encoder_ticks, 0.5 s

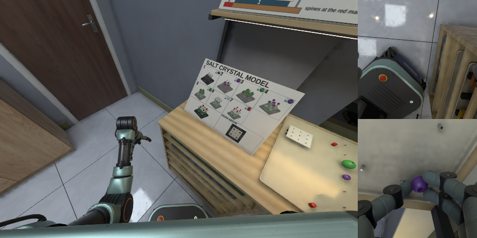R joints 31 75 29 46 -80 -34, 280 -895 810, -2 -27 -96, 91 -39 9, 11, tips 0 -14 146, 12 14 147, -12 14 147. L joints 13 -4 100 -4 -113 136, 474 213 645, 0 0 -100, 73 -68 0, 126, tips 0 75 145, 12 -74 147, -12 -74 147. Torso joints 541. Base. Camera 130 -6 1299, 65 -3 -76, -4 -100 0
2401,2904,2375,2577,1133,1666,11,0,-14,146,12,14,147,-12,14,147,2195,1998,3184,1997,765,3598,126,0,75,145,12,-74,147,-12,-74,147,541,0,0,2048

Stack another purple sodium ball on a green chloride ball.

2467,2907,2433,2521,1055,1689,0,0,-9,144,12,12,146,-12,10,146,2196,1998,3182,1998,765,3598,126,0,75,145,12,-74,147,-12,-74,147,541,0,0,2048
